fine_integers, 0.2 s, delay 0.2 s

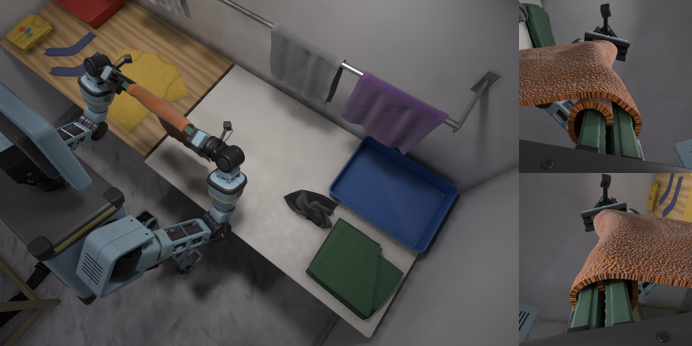R 458 -111 427, -1 100 0, 33 0 -94, 3. L 458 93 427, 2 -100 0, -33 -1 94, 3. Base. Camera 255 -642 1267, 25 25 -94, 61 -79 -5
45754,-11079,42689,-15529,-2750,-2597,346,45784,9278,42732,15586,-2527,2767,349,0,0,0

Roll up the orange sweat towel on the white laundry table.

45718,-11142,42721,-15528,-2759,-2608,570,45770,9299,42807,15584,-2531,2773,539,478,-2163,9
